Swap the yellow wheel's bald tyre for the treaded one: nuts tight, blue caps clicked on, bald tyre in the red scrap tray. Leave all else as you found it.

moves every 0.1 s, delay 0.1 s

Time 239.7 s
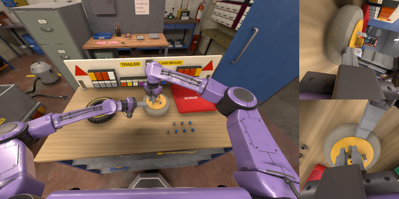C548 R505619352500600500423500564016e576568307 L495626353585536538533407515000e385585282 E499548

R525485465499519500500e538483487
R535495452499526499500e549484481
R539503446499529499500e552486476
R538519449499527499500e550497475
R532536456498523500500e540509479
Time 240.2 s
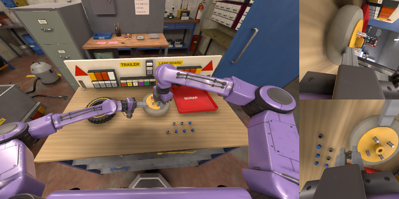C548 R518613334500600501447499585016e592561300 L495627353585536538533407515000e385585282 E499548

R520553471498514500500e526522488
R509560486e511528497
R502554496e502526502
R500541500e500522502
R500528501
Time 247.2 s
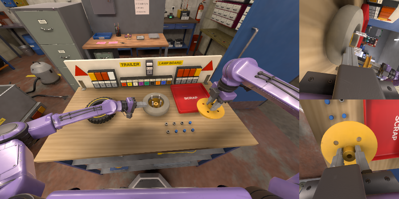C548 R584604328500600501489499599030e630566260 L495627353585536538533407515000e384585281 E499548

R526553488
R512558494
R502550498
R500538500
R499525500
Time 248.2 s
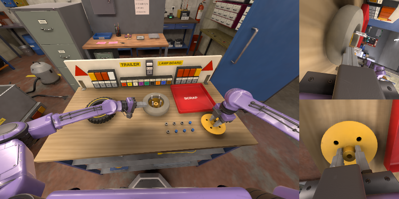C548 R596634323500600500489500599030e634574248 L495627353585536538533407515000e385585282 E499548

R500502501500500500512 L500498500
R500500501 L500490501
R500490501 L500482501
R499474500 L501476501
R494456502 L505477500
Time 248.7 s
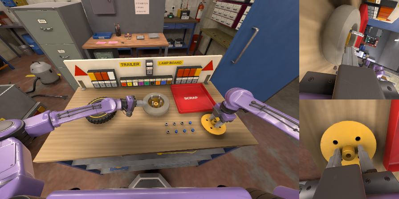C548 R596632322500600500489500599042e634574247 L495623353584537538534407515000e384582281 E499548

R487445505 L510479501499500502500
R470450514e493487530 L516485503498500503500
R453465522499501500506e486483545 L520491504498500504500
R439483528 L522497504498500505500
R434493531500500500505 L521501504498500505500
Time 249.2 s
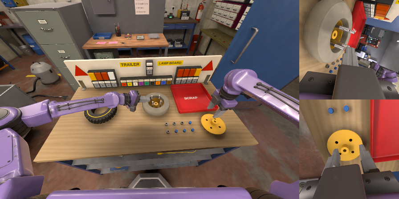C548 R583612328500600500489500599048e631569257 L501615354583541537538409517000e388570286 E499548

R432499530 L515504503
R432500530501500500506 L509508501499500502500
R432501530e457490552 L504510500
R432500531500500501505e452493549 L501511500
R431501531500500501500e448495545 L500511500
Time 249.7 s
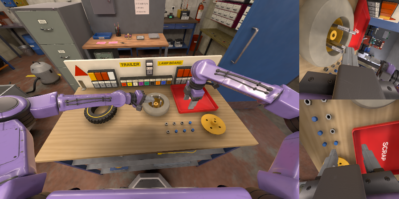C548 R553611342501600500489500599064e616561282 L507618355581546537542411519000e396563292 E499548

R432501531501500501505e443495541 L500510500
R432502531e440498536 L500509500
R434503531501500501506e438500530
R442507529e441503524
R453512524501500501503e451507517
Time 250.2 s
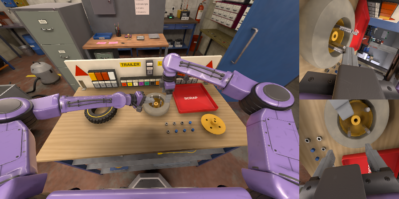C548 R523611356500600499489501599075e589559302 L507619355582544537540410518000e396566293 E499548

R470519516e470511510
R485525510e485513506
R496530505e496515504
R500531503e500515503
R501530502500500500500e501515502
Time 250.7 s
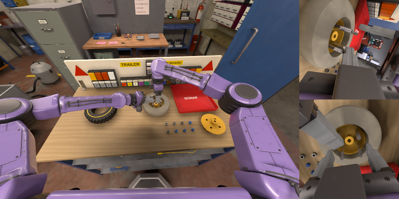C548 R512619361500600500489500599078e575563307 L507619355582544537540410518000e396566292 E499548

R501530502
R500529502
R500526501
R500517501
hold
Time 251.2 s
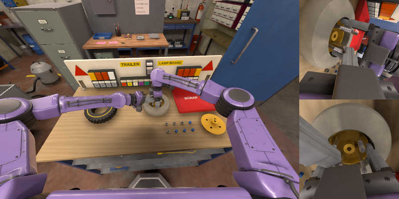C548 R512633361500600500489500599078e575569307 L507619355582544537540410518000e396566292 E499548

R501502502
hold
hold
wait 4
R500502502500500500516
hold
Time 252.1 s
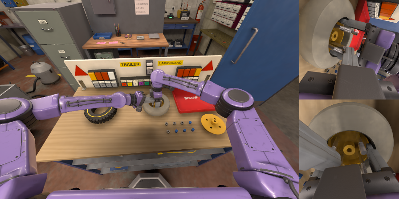C548 R512634361500600500489500599078e575570307 L507619355582544537540410518000e396566292 E499548

R500503502
R500502502
R501499502
R501496502
R501492502
R501489502
hold
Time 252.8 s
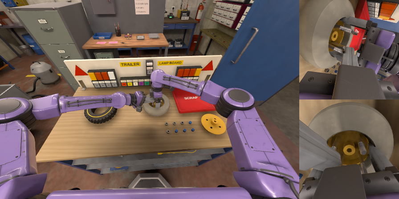C548 R512634361500600500489500599088e576569307 L507619355582544537540410518000e396566292 E499548

hold
hold
hold
R497489498494500499500 L500511500
R495490497490500499500 L502514501
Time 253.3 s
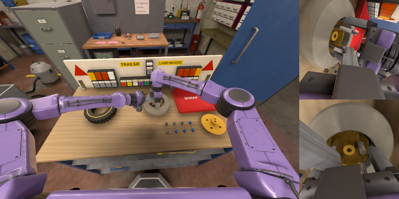C548 R512633361500600500489500599088e575569306 L507619355582544537540410518000e396566291 E499548

R495490497491500500500
hold
R496492495503500501500e507498499
R496491495509500502500 L502514501
R496490494513500502500
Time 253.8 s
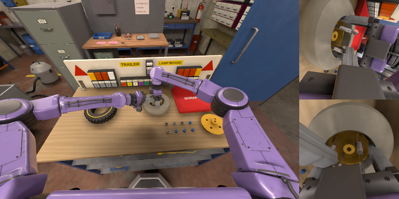C548 R512632361502600493490507599088e572569307 L507619355582543537539410518000e395567292 E499548

R496490494514499503500
R496490495510499502500
R496491496503499502500
R496491498495500501500
R496491498488500500500
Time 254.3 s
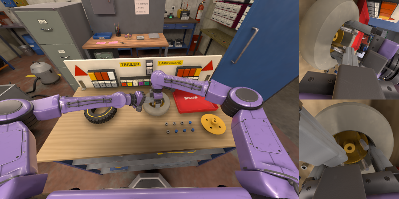C548 R512631360500599511490489599088e579567306 L507619355582543537539410518000e395567292 E499548

R496490499483500500500
R495490499483499500500
R495490498488499500500
hold
R496492496503500502500e508499499
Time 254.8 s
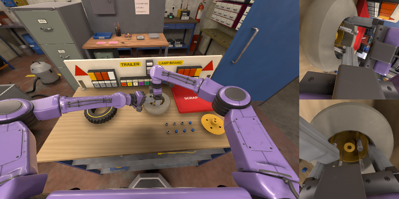C548 R512630361503600492490508599088e571568307 L507619355582543537539410518000e396567292 E499548

R496491495509500503500
R496490494514499504500
R497490494514499504500
R496490495510499503500
R496491497503500502500
